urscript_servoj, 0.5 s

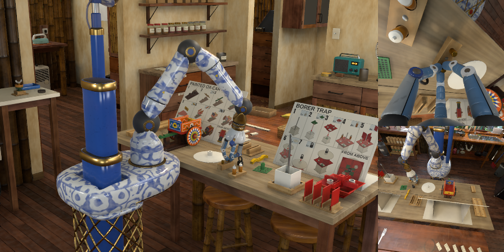R joints 27 26 -11 116 21 49 -143, 386 -180 45, -1 25 -97, -1 97 25, 6, tips 0 -6 146, 11 5 147, -13 6 147. Torso joints 492. Base. Camera -1076 -1417 751, 67 69 -28, 72 -70 1
servoj([0.4745, 0.4532, -0.1902, 2.0274, 0.3645, 0.8622, -2.4967])
rq_move(244)
set_thumb([0.000, -0.006, 0.146])
set_index([0.011, 0.005, 0.147])
set_middle([-0.013, 0.006, 0.147])
set_torso([0.492])
set_base([0.000, 0.000, 0.0000])

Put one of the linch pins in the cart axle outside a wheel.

servoj([0.4302, 0.3531, -0.1928, 2.0150, 0.3229, 0.9577, -2.4055])
rq_move(255)
set_thumb([0.000, -0.004, 0.145])
set_index([0.005, 0.004, 0.145])
set_middle([-0.007, 0.005, 0.144])
